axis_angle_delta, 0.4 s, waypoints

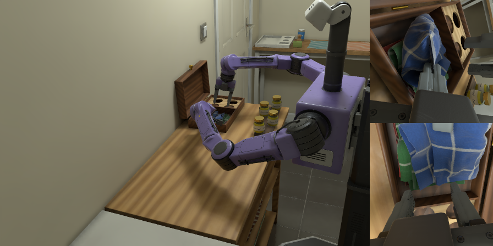R 612 -239 898, 18 11 -98, 94 28 21, 60. L 626 -131 868, 25 -83 -50, -48 -56 68, 2. Base. Camera -166 1277 1642, 50 -74 -45, -85 -53 -7

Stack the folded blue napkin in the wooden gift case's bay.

right position: 0.0 0.0 0.0; rotation: -0.65 0.75 0.12 0.1
left position: -1.8 -0.4 1.1; rotation: -0.76 0.65 0.00 10.3; gripper: 0.5
base: 0.0 0.0 0.0
